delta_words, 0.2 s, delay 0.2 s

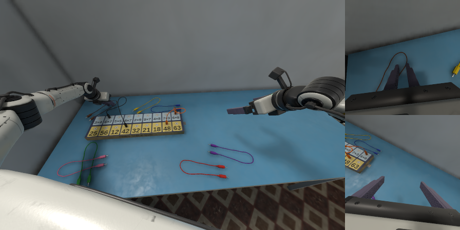R 322 362 381, -8 76 65, 93 -18 32, 128. L -444 561 608, 0 87 50, 100 0 0, 24. Base. Head 14 48. Camera 589, 0 74 67, 100 0 0

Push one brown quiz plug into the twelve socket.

R right 0 L left 3 down 12 tipaway 0 B500500500
